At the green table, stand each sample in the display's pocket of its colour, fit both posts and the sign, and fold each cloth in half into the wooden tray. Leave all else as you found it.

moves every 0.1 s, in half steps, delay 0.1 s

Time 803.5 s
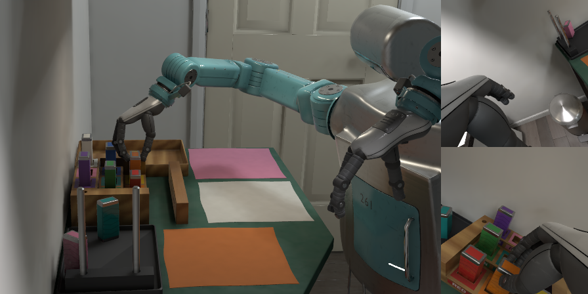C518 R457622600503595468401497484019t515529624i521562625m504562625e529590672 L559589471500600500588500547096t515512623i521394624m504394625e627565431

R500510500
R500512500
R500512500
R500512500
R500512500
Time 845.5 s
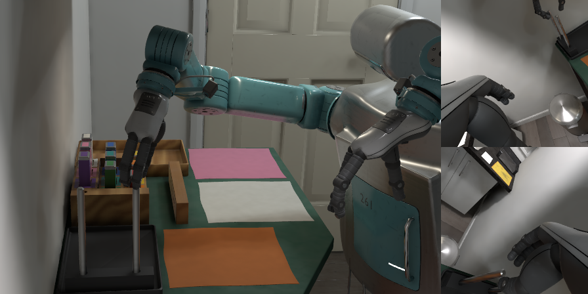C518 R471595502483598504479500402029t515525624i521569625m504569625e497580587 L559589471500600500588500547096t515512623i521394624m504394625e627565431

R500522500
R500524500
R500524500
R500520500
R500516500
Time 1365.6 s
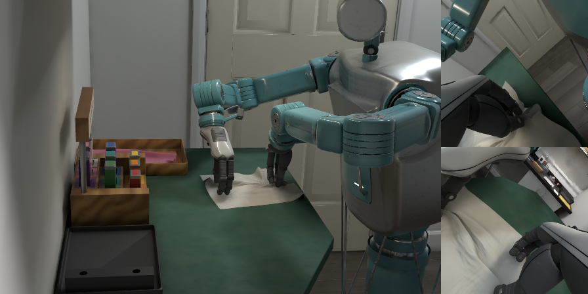C518 R507645620498600500526501403052t515513624i521580625m504580625e519613708 L542646628500600499520499402000t516453623i521439624m504442625e573588539

R502506501498500504500
R502504501498500504500
R502504501t501500500
hold
hold
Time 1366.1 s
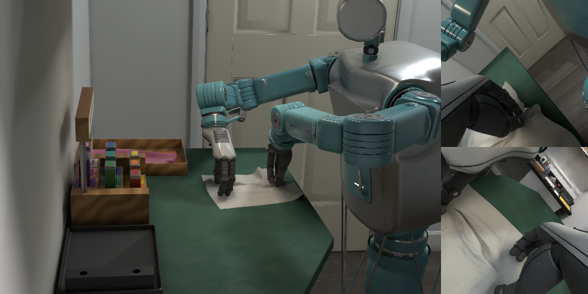C518 R507646620494600499527501404052t515514624i521580625m504580625e519613709 L542646628500600499520499402000t516453623i521439624m504442625e573588539

hold
R499504502
R499506502
R500508500
hold
hold
R499510502t502500501
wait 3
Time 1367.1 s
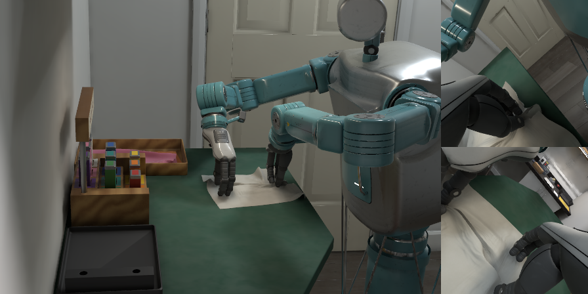C518 R507646620494600498527500404052t515514625i521580625m504580625e519614710 L542646628500600499520499402000t516453623i521439624m504442625e573588539

Ri499500500
hold
Rt502499500
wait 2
R498508499t501505500i500495500m500495500
hold
Rm500495500
Ri500495500m500495500
Rt500505500m500495500
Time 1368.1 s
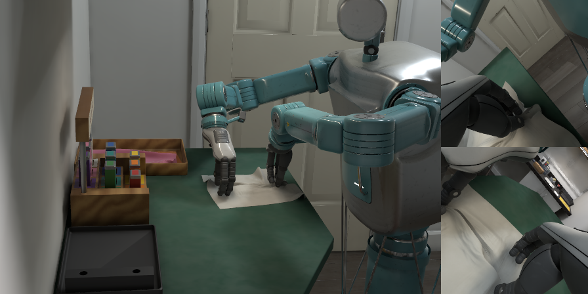C518 R507646620495600499527500404048t515514625i521579625m504575625e519614709 L542646628500600499520499402000t516453623i521439624m504442625e573588539

Rm500495500
Rt500506500i500495500m500495500
Rm500495500
Rt501507499m500495500
Rt501507499i500494500m500495500
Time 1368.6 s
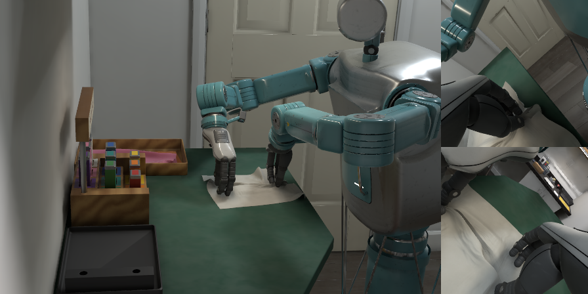C518 R507646619495600499526500404042t514516625i521579626m504568625e519614709 L542646628500600499520499402000t516453623i521439624m504442625e573588539

Rt501507499m500495500
R498508504t500505500m500495500
Rt500504500i500493499m500495500
Rt500504500m500495500
Rt500505500m500495500
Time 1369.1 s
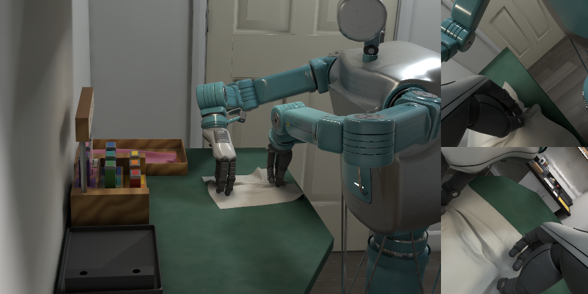C518 R507646619495600498526500404031t515523625i521577626m504560625e519614710 L542646628500600499520499402000t516453623i521439624m504442625e573588539

Rt500505500i500495500m500494500
Rt500505500i500496500m500494500
Rt500506500i500496501m500494500
Rt500502499i500495500m500494499
Ri500494500m500494499
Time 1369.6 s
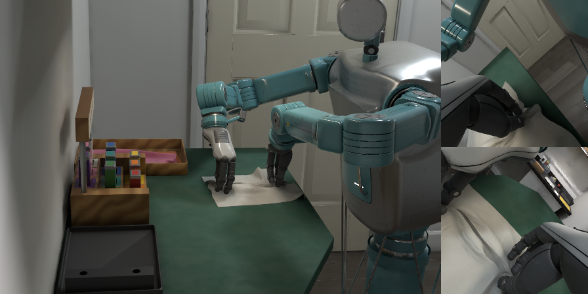C518 R507646620494600499526501404020t515526625i521570626m504553626e519614710 L542646628500600499520499402000t516453623i521439624m504442625e573588539

Ri500493499
Ri500493500
Ri500492499
Ri500492499
Ri500490499
hold
Ri500490499
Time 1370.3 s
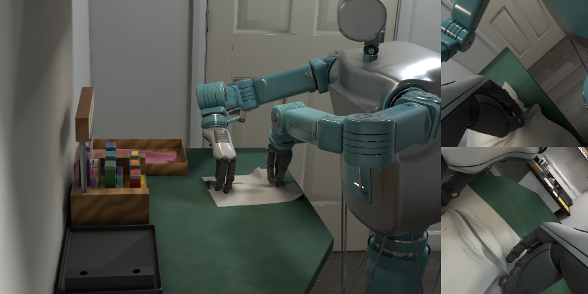C518 R507646619495600498526499404013t515528624i521565627m504547625e519614709 L542646628500600499520499402000t516453623i521439624m504442625e573588539

Ri500488498
Ri500487498
Ri500487498
Ri500488497
Rt500504500i499491497m500499500
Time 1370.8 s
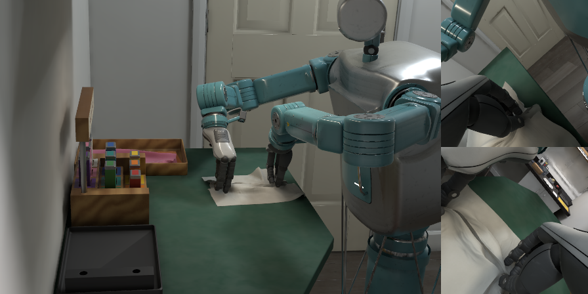C518 R507646619495600498526499404010t515528624i522558627m504547625e519614709 L542646628500600499520499402000t516453623i521439624m504442625e573588539

Rt501512498i498489496m501496498
Rt502519495i498486494m501494497
Rt502519494i498486494m501494497
Rt502518494i499488495
hold
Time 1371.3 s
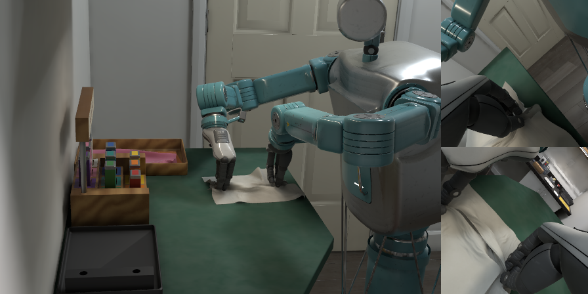C518 R507646620495600499526500404000t515533624i520548625m505546625e519614710 L542646628500600499520499402000t516453623i521439624m504442625e573588539

R497508501i500488495
Rt501518494
Rt501519494
R499510502
hold
R499508502
hold
Rt501520493
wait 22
L500500500
R499506502 L500498500
R501504503 L498496499
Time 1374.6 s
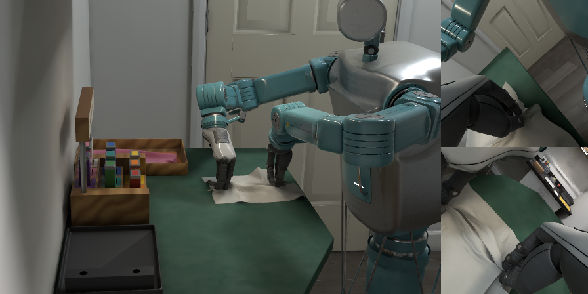C518 R507646619494600499526501404000t517532624i525546624m505546625e519614709 L542646628500600499520499402000t516453623i521439624m504442625e573588539

R501500503 L498494499
R501496503 L498492499
R499490502 L500488500
R500486500 L500486500
R502484501 L498484499
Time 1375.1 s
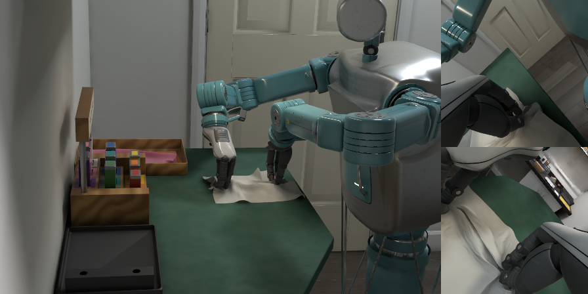C518 R507645620494600499527501404000t517532624i525545624m505546625e519613709 L542644628500600499520499402000t516453623i521439624m504443625e573587539

R503482499 L497484501
R502482501 L497482501
R502482501 L498482499
R500482500 L498482499
R501484498 L500484500
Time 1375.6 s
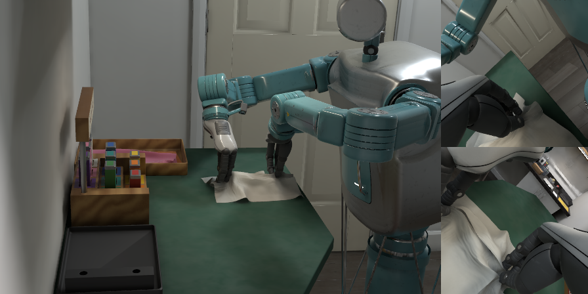C518 R508640620494600499526501404000t517532624i525545624m505546626e518611709 L541639628500600499520499402000t516452623i521439624m504443625e574585539

R500486500 L500486500
R500488500 L500488500
R500490500 L500492500
L500494500
R500498500
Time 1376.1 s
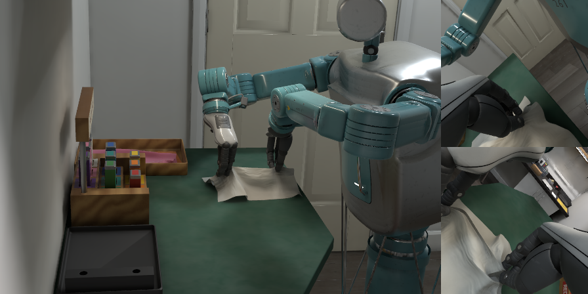C518 R508637620494600499526501404000t517532624i525545624m505546626e518609709 L541636628500600499520499402000t516452623i521439624m504443625e574584539

hold
hold
hold
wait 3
R500498500
R500496500 L500496500
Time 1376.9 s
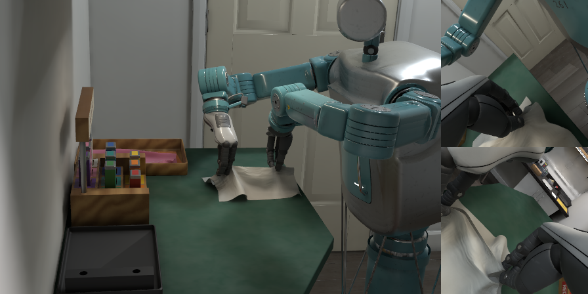C518 R508636620494600499526501404000t517532624i525545624m505546626e518609709 L541635628500600499520499402000t516452623i521439624m504443625e574584539

R500492500 L500492500
R500488500500502500500 L498488499
R499484502 L498486499
R499482502 L500482500
R499478502501502498500 L500478500
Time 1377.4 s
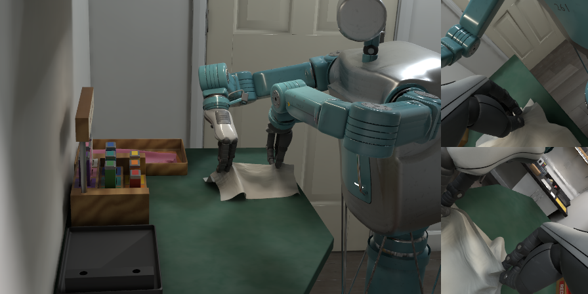C518 R508634620495600499526501403000t517532624i525545624m505546626e518608709 L541633628500600499520499402000t516452623i521439624m504443625e574583539

R497474501 L500476500
R497472501501504498500 L498474499e504480500
R497472501 L497472501
R497470503500504500500 L497470501500502500500
R495468502501504498500 L497470501
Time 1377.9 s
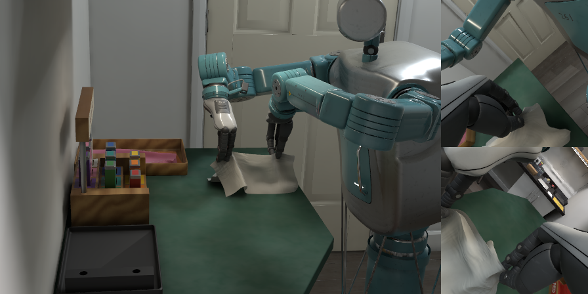C518 R507627620496600500523501403000t517532624i525545624m505546626e517604708 L541626628500600499520499402000t516452623i521439624m504443625e575579540

R494466504 L495468502
R494466504499502497500 L492468503
R493466506499504497500 L492468503
R491466507 L492468503
R489466506500504500500 L491468505
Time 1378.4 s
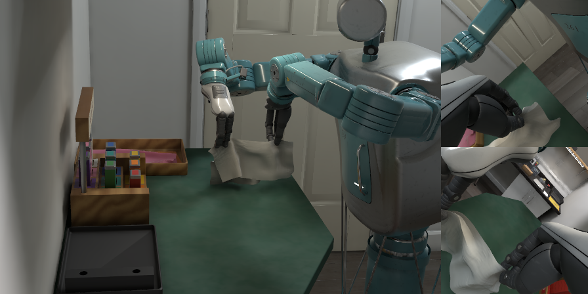C518 R506618622498600500520500402000t517532624i525545624m505546626e517599707 L539618628500600499519499402000t516452623i521439624m504443625e574576541

R488468508 L489470506
R488468508501504498500 L487472505
R488470508 L487472505
R485472509501502498500 L488472508
R485474509500502500500 L488474508e494484508
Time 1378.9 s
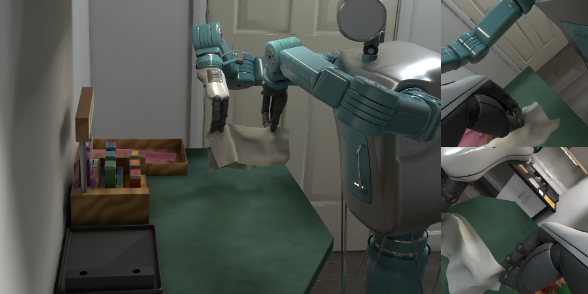C518 R503609624499600500517500402000t517532624i525545624m505546626e516594707 L537610630500600499519499402000t516452623i521439624m504443625e571573543

R488478508500504500500e500478504 L489478506502502501500e493486510
R488480508 L489482506
R491484507501502498500 L489484506500500500500
R491486505 L491488505
R494490504 L495490502
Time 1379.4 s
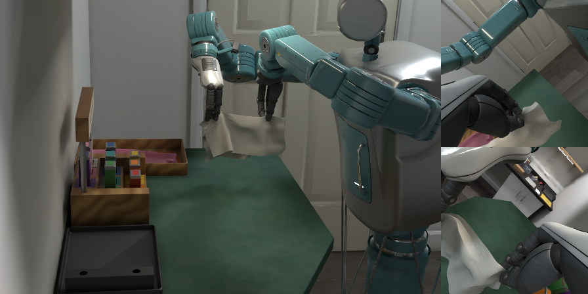C518 R499604626500600500515500401000t517532624i525545624m505546626e517589707 L533604631500600500518500402000t516452623i521439624m504443625e569570546

R497494501 L497494501
R497498501
hold
hold
hold
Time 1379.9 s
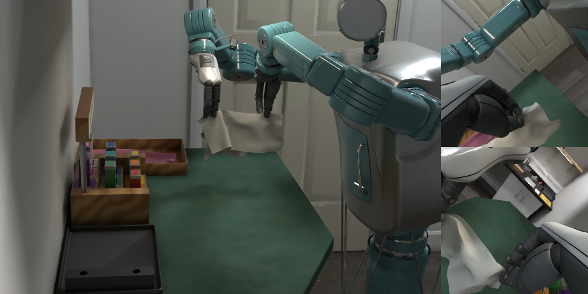C518 R498602626500600500515500401000t517532624i525545624m505546626e517588707 L533602632500600500518500402000t516452623i521439624m504443625e569569547

hold
hold
hold
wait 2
B506496503
B518488509
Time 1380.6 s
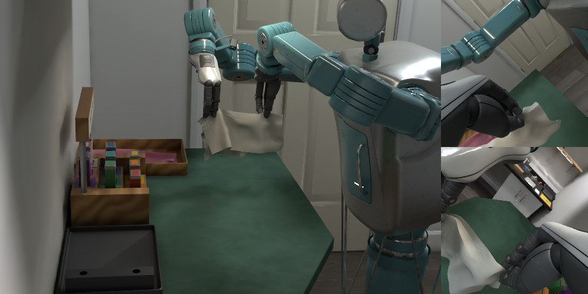C518 R498602626500600500515500401000t517532624i525545624m505546626e517588707 L533603632500600500518500402000t516452623i521439624m504443625e569569547

B532479515
L493502501 B541473519
B544471521
B542472520
B535477516
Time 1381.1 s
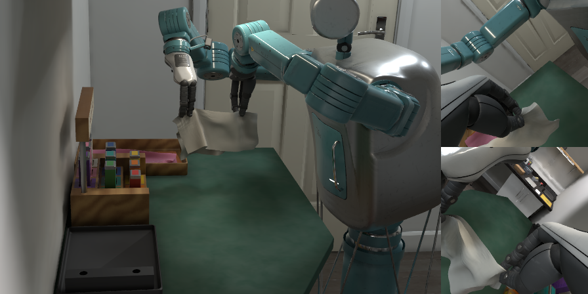C518 R482602626500600500521500402000t517532624i525545624m505546626e496588707 L515603633500600500524500403000t516452623i521439624m504443625e557569551

B524484511
B510493505
hold
hold
hold
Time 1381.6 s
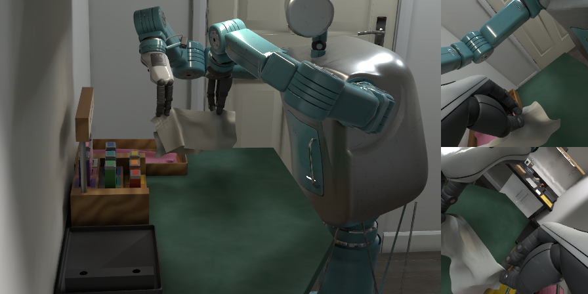C518 R471602625500600500524500403000t517532624i525545624m505546626e482588707 L504602634500600500527500404000t516452623i521439624m504443625e548569553

hold
hold
hold
hold
hold
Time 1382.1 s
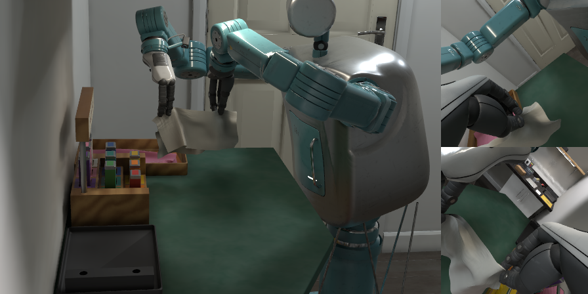C518 R472602625500600500524500403000t517532624i525545624m505546626e482588707 L505602634500600500527500404000t516452623i521439624m504443625e549569553

hold
hold
hold
hold
hold
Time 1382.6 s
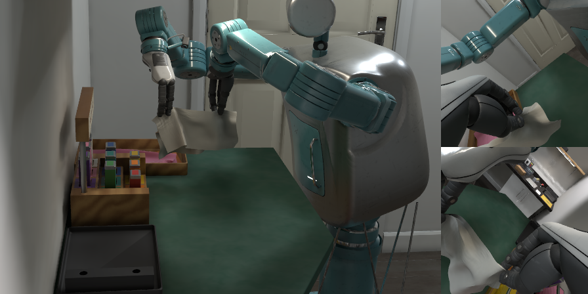C518 R471602625500600500524500403000t517532624i525545624m505546626e482588707 L505602634500600500527500404000t516452623i521439624m504443625e549569553

hold
hold
hold
hold
hold
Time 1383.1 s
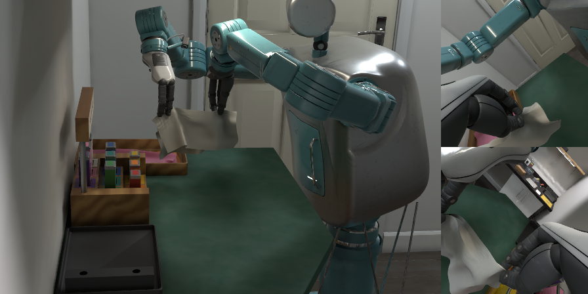C518 R471602625500600500524500403000t517532624i525545624m505546626e482588707 L505602634500600500527500404000t516452623i521439624m504443625e549569553

hold
hold
hold
R495498507 L495498507
R489496515500502500500 L489496515
R483496523498504499500 L484496522
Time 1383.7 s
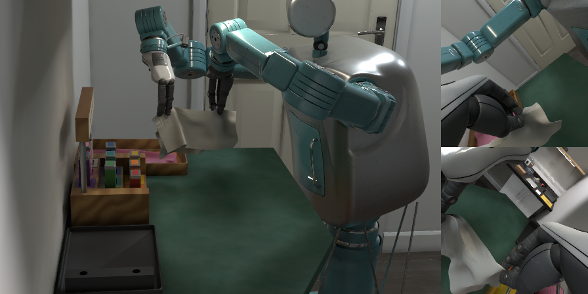C518 R471602626500600500524500403000t517532624i525545624m505546626e482588707 L504602635500600500527500404000t516452623i521439624m504443625e548569553

R481496529498504499500 L482498527500502500500
R477496534496508498500 L478498530
R473498538496510498500 L477496534498504499500
R469498541494512499500 L474496535
R467496540492514499500 L471498533497504501500
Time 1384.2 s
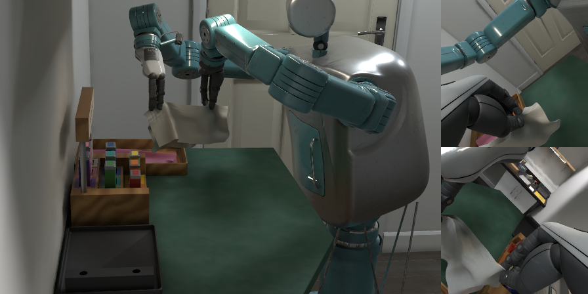C518 R465601635501600497517497402000t517532624i525545624m505546626e480589715 L499601643501600499525499403000t516452623i521439624m504443625e541567560

R465498535492514499500 L470500529497504501500e474486535
R463500530494512499500 L468500523496502498500e476488535
R457500523494512499500 L462500518496502498500
R451504518492512499500 L454504515
R441508516489512500500 L445506511497500501500
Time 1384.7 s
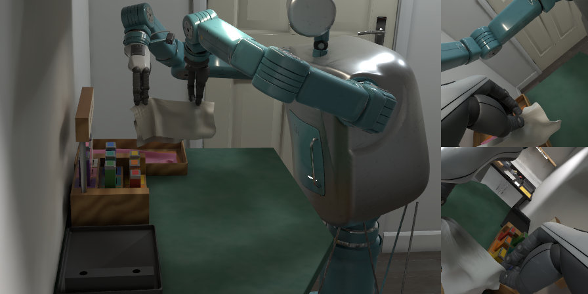C518 R454601643501599490505490401000t516532624i524545624m505546626e479592724 L489601649502600496522496403000t516452623i521439624m504443625e533566570

R436508516488512502500 L440508509496500500500
R436510512488512502500 L438512508496500500500
R440514509489510500500 L443514506496500500500
R452514505491508501500 L453514504
R466514503493506501500 L465514500497498501500
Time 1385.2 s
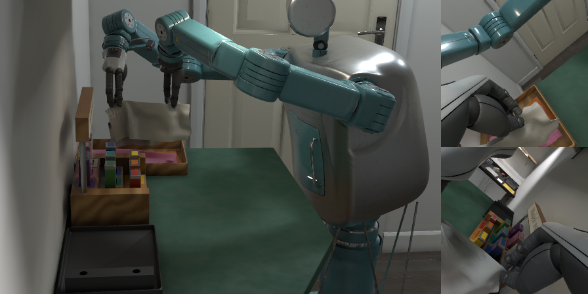C518 R438604646500598480495480402000t516532624i524545624m505546626e479594725 L474604651502600493522492403000t516452623i521439624m504443625e525568581

R478514499 L479516498497498501500e494498513
R487516494497500501500 L490518493497500501500e499500502
R493520491496500500500 L493518491
R495522487 L495520487498500499500
R496524485497500501500 L497522486
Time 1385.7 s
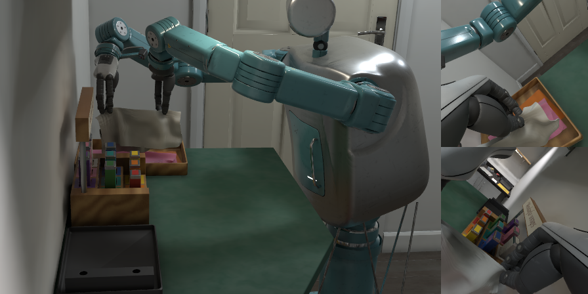C518 R434608644499597476494476403000t516532624i524545624m505546626e479597724 L470609650502600491523491403000t516452623i521439624m504443625e523570584

R497522486 L499524487
R498522488 L498522488
R499520493 L499520493
R499518497498500499500e499506506 L499518497
R500516500 L500516500
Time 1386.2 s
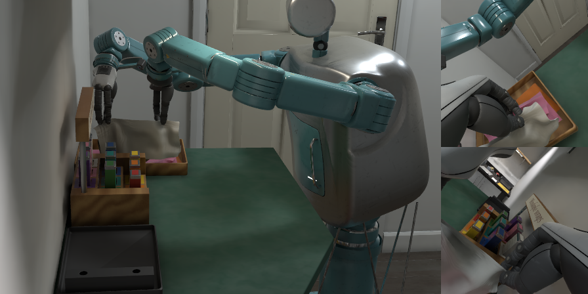C518 R433614641498597475494475403000t516532624i524545624m505546626e480600722 L469614647503600490523490403000t516452623i521439624m504443625e523573581

R500514500 L500514500
R501512498 L500514500
R499512502 L499512502
R499514506 L500512504
R500512511 L501512509
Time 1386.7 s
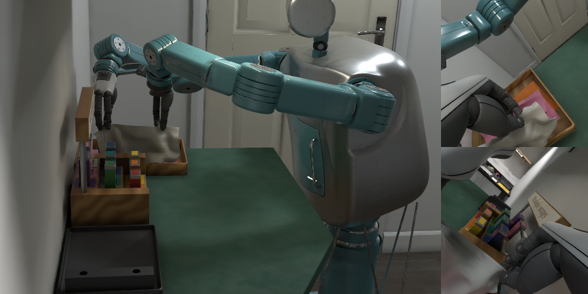C518 R433617642499597474494474404000t516532624i524545624m505546626e480602723 L469618647502600490523490403000t516452623i521439624m504443625e523575581

R499510513 L499512513
R498510514 L498510514
R497510516 L497510516
R497510516 L497508516
R497508518 L497508518e496494514
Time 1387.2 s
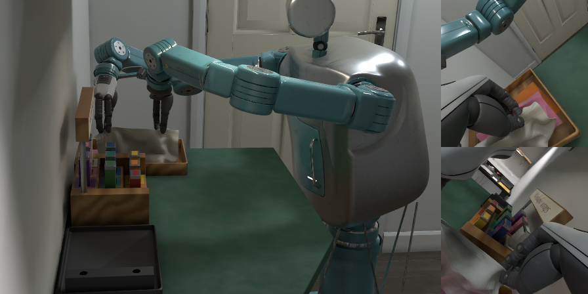C518 R433620645499597474494474404000t516532624i524545624m505546626e480604726 L469621651503599490523490403000t516452623i521439624m504443625e522577583

R497506518502500501500 L498508521e496494515
R498506521 L498506521
R498506521503500499500 L498506521
R496506520503500499500 L496504520
R497502518 L497502518
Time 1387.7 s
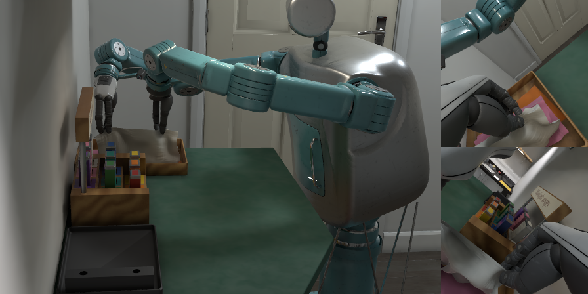C518 R432622650499597475494475403000t516532624i524545624m505546626e480606730 L468623656503599490523490403000t516452623i521439624m504443625e520577587

R497502516502500501500 L497500516
R497502516 L499500517
R497502516503500499500 L497502516
R498500514 L498502514
R499498513 L499500513
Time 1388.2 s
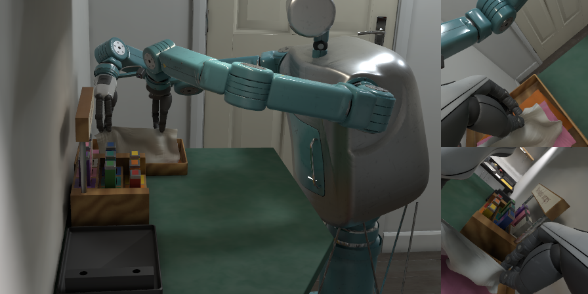C518 R431623655499597477494477403000t516532624i524545624m505546626e481606733 L467623661503599490523490403000t516452623i521439624m504443625e519577591

L499500508
hold
L500500500
hold
hold
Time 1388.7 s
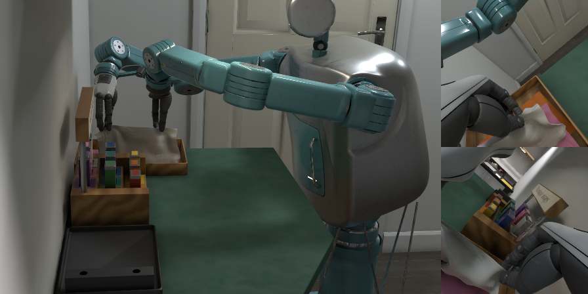C518 R431623656499597477494477403000t516532624i524545624m505546626e481606734 L467623662503599490523490403000t516452623i521439624m504443625e519577592

hold
hold
R502498496502500501500 L502496494497502501500
R501496492 L504490486497504501500
R506496487500498500500 L507490479500506500500
R507498483500496500500 L507492475500508500500
